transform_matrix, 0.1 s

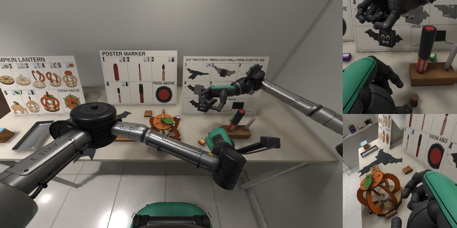R 488 -148 150, -65 55 -52, 65 76 0, 21, tips 17 22 107, 17 72 108, 6 44 75, -10 40 66, -21 39 60. L 360 -218 84, 18 -56 -81, -97 -25 -4, 18, tips 15 -24 125, 16 -70 126, 6 -43 74, -10 -40 66, -21 -39 60. Base. Head 0 40. Camera 142 -1 486, 68 0 -74, 0 -100 0
right matrix: -0.397 0.649 -0.648 0.488 0.341 0.760 0.553 -0.148 0.852 -0.002 -0.523 0.150; gripper: 0.021; thumb: 0.017 0.022 0.107; index: 0.017 0.072 0.108; middle: 0.006 0.044 0.075; ring: -0.010 0.040 0.066; little: -0.021 0.039 0.060
left matrix: 0.179 -0.968 0.176 0.360 -0.787 -0.249 -0.565 -0.218 0.591 -0.037 -0.806 0.084; gripper: 0.018; thumb: 0.015 -0.024 0.125; index: 0.016 -0.070 0.126; middle: 0.006 -0.043 0.074; ring: -0.010 -0.040 0.066; little: -0.021 -0.039 0.060
base: 0.000 0.000 0.000
head: 0.000 0.693

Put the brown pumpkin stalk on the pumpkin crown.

right matrix: -0.397 0.650 -0.648 0.488 0.343 0.760 0.552 -0.148 0.851 -0.003 -0.525 0.150; middle: 0.006 0.044 0.074; little: -0.021 0.039 0.059
left matrix: 0.193 -0.964 0.185 0.364 -0.794 -0.264 -0.548 -0.226 0.577 -0.041 -0.816 0.064; index: 0.015 -0.070 0.126; middle: 0.007 -0.043 0.075
head: 0.002 0.692
